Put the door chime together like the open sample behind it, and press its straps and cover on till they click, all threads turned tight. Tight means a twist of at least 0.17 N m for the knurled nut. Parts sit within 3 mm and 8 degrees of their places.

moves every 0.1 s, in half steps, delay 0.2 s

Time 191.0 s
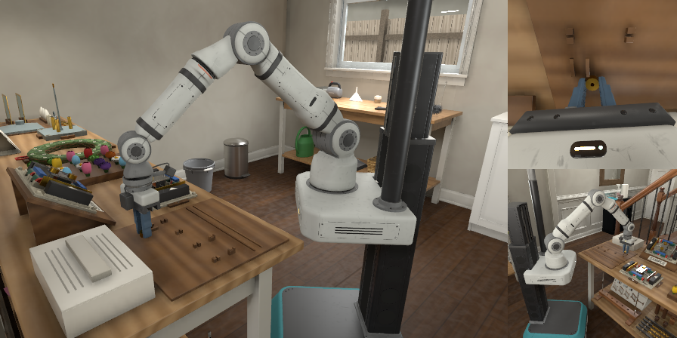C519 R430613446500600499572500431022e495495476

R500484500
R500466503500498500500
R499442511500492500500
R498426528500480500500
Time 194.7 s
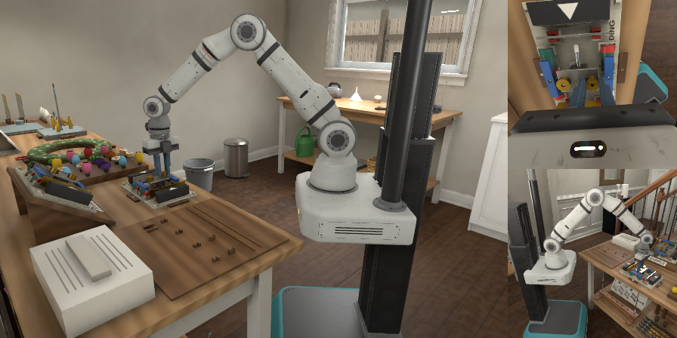C519 R423601526500600499591501541021e496487516

R500500500500624500500
R500500500500626500500
R500500500500626500500
R500502500500624500500
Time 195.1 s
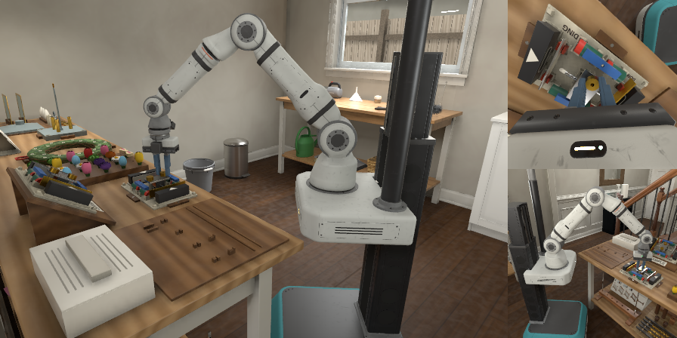C519 R422601526500600500594500465021e496487516

R500502500500624500500
R500502500500626500500
R500502500500626500500
R500502500500624500500
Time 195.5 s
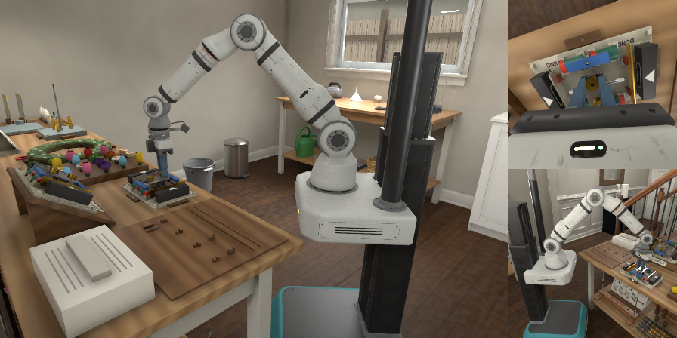C519 R422601526500600500531500405021e496487516

R500502500500624500500
R500502500500626500500
R500502500500626500500
R500502500500624500500
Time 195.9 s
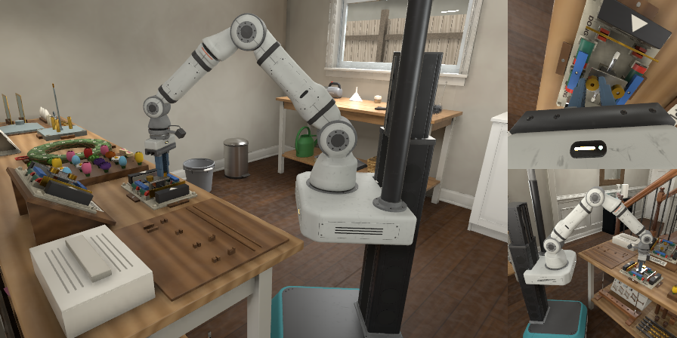C519 R422601526500600500445500416021e496487516

R500502500500624500500
R500502500500626500500
R500502500500626500500
R500502500500626500500
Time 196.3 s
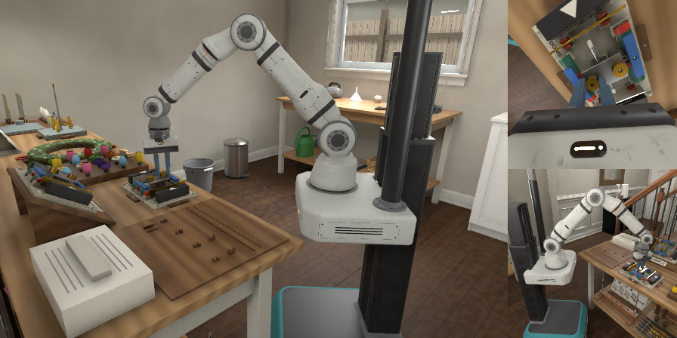C519 R422602526500600500400500490021e496487517

R500502500500624500500
R500502500500624500500
R500502500500626500500
R500502500500618500510
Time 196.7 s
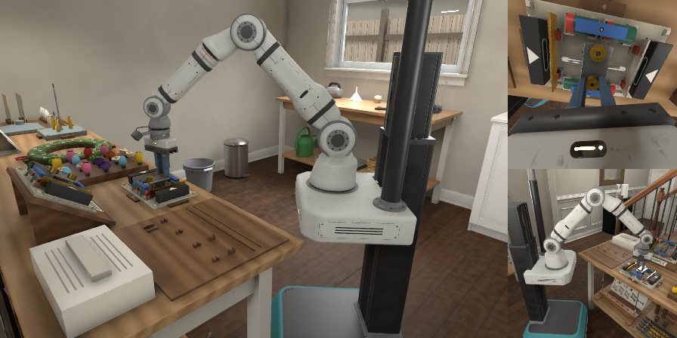C519 R423602526500600499430500572021e496487517

R500502500500576500509
R500502500500530500500
hold
hold
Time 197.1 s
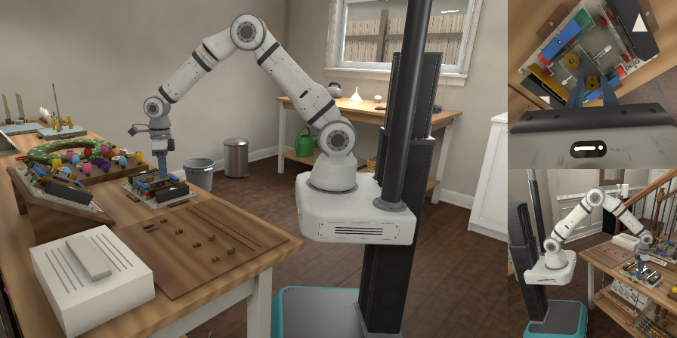C519 R422602526500600499491501600031e496487517

hold
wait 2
R500500500500450500500
R500500500500400500500
R500500500500376500500
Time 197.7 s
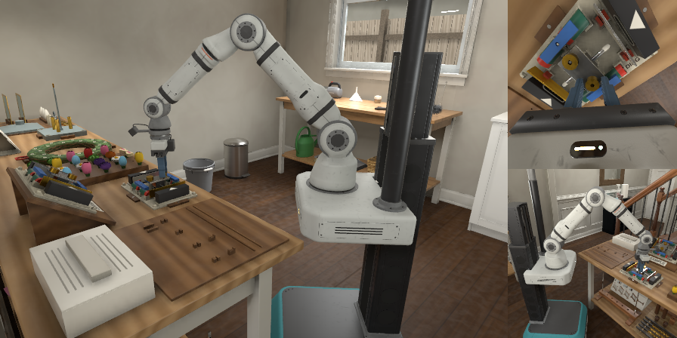C519 R422602526500600499488501599030e496487517

R500498500500376500500
R500498500500376500500
R500500500500376500500
R500500500500374500500
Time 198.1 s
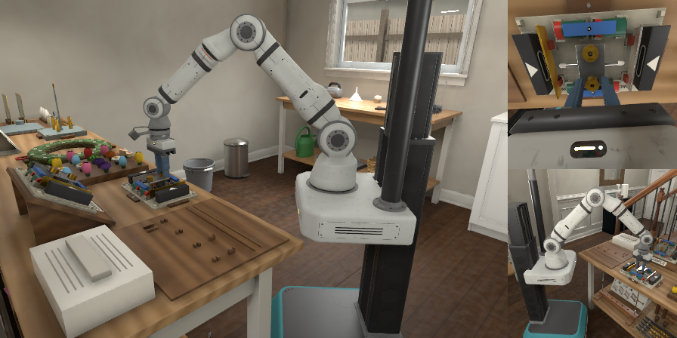C519 R422602526500600500416500555030e496487517

R502500499500374500500
R502500499500376500500
R500500500500376500500
R500500500500374500500
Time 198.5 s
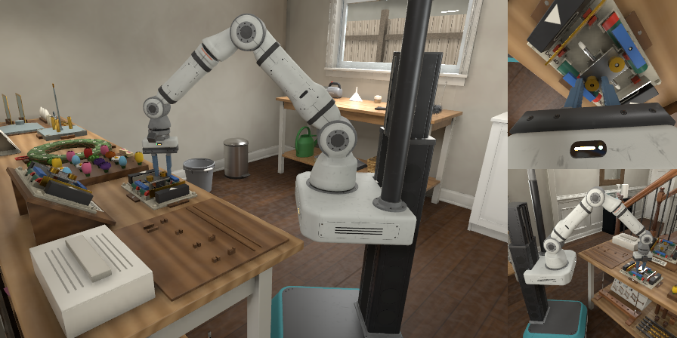C519 R423602526500600500405500469030e496487516

R500498500500374500500
R500498500500376500500
R500500500500376500500
R500500500500376500500
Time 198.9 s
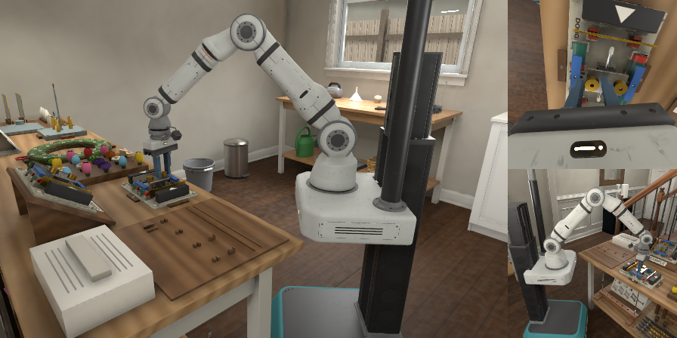C519 R422602526499600500465500406030e496487516

R501500502500374500500
R501500502500374500500
R500500500500376500500
R500500500500376500500
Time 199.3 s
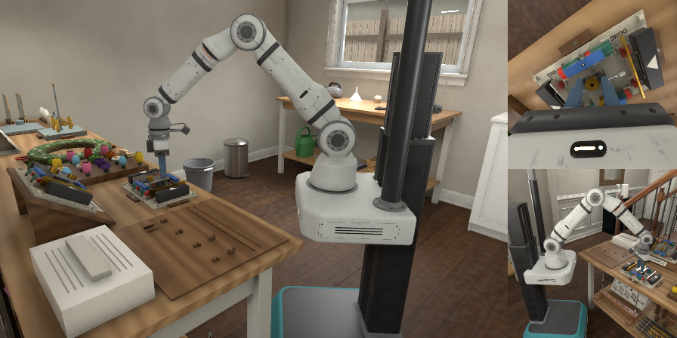C519 R422602526499600499552500414030e496487517

R500498500500374500500
R500498500500374500500
R500500500500376500500
R500500500500376500500
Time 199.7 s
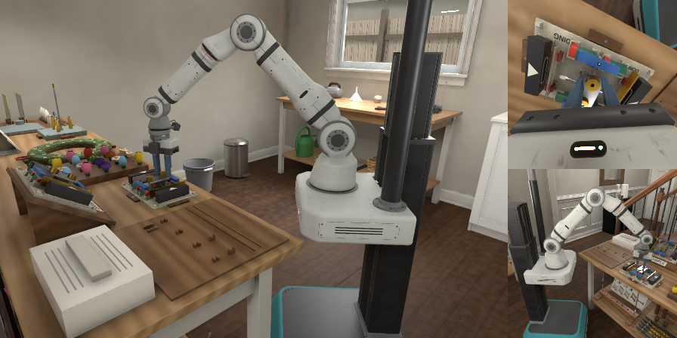C519 R422602526500600499600500498030e496487517

R500500500500376500500
R500498500500376500500
R500500500500384500470
R500500500498424501500
